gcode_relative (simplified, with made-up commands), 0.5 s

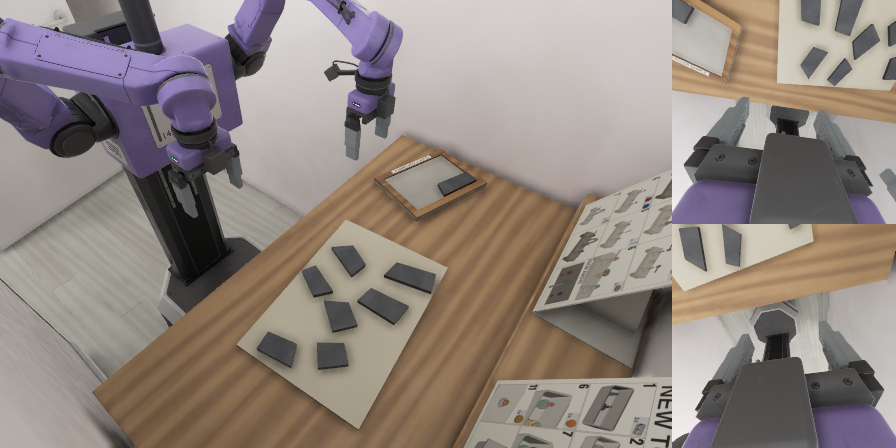R 446 -156 1074, 0 0 -100, 0 -100 0, 94. L 571 156 1084, 0 0 -100, 0 -100 0, 94. Base. Camera 953 -423 1564, -43 53 -73, 77 64 2

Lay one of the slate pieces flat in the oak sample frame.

T1 G91 G1 X-0.5 Y-0.4 Z-0.2
T2 G91 G1 X0.3 Y-0.3 Z-0.2
M100 (base) 41.6 -6.2 -17.4
